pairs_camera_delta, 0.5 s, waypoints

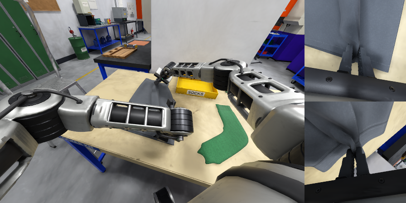R 45 -157 762, -28 11 95, -82 -54 -18, 6. L 30 128 443, -18 37 91, 91 41 2, 13. Base. Head -24 41. Camera 429, 0 -75 -66

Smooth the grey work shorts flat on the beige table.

R: position x=-1 y=-1 z=-3 rotation rx=-1.0 ry=+2.6 rz=-2.9 grip=+43 | L: position x=-1 y=+1 z=-3 rotation rx=-0.8 ry=+1.6 rz=-1.8 grip=+37 | base forward=+0 left=+0 turn_left=+0.0
